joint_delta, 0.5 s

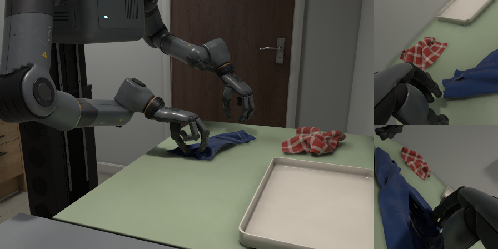R joints 12 34 -91 112 -48 -80 93, 327 13 24, 37 -2 -93, 91 18 36, 25, tips 17 26 123, 25 68 124, 6 68 124, -13 41 66. L joints -24 59 -23 135 17 -53 37, 380 254 63, -7 0 -100, -97 21 7, 31, tips 17 -23 124, 26 -70 125, 6 -71 125, -13 -40 67. Torso joints 725. Base. Camera 641 -837 333, -36 90 -26, 93 37 0

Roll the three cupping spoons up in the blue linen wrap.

R496522500550541507459499t499500500i500500500m500499501r500500501 L500500500500499499500499t500501500i500499500m500499500r500500500 B500500500
